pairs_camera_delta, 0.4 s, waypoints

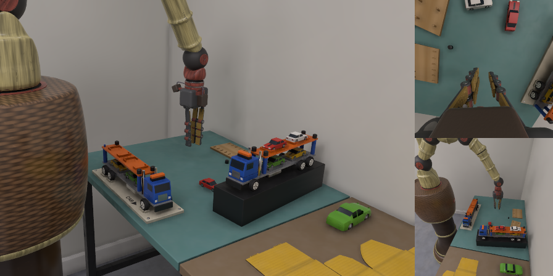R -52 5 1421, -5 95 32, -61 22 -76, 25. Base. Camera 573, 4 -94 -33

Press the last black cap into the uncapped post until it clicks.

position x=+126 y=+38 z=+51 rotation rx=+0.1 ry=-1.9 rz=-1.0 | base forward=+0 left=+0 turn_left=+0.0
